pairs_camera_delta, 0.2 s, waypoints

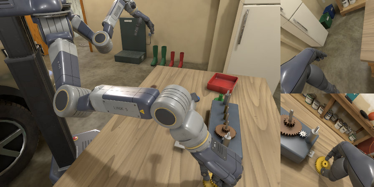R 186 210 408, 7 85 52, 91 16 -38, 14, tips 15 27 125, 15 66 125, 7 45 64, -10 42 57, -22 41 52. L 25 -388 1066, 5 84 54, -95 21 -25, 96, tips 15 12 123, 21 -106 124, 4 -106 125, -13 -107 122, -28 -104 102. Base. Camera 429, -5 -84 -53

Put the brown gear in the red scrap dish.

R: position x=+0 y=+0 z=+0 grip=+1 thumb thumb_x=+0 thumb_y=+0 thumb_z=+0 index index_x=+0 index_y=+0 index_z=+0 middle middle_x=+0 middle_y=-1 middle_z=+5 ring ring_x=+0 ring_y=-1 ring_z=+7 little little_x=+0 little_y=-1 little_z=+4 | L: position x=+0 y=+0 z=+0 | base forward=+0 left=+0 turn_left=+0.0
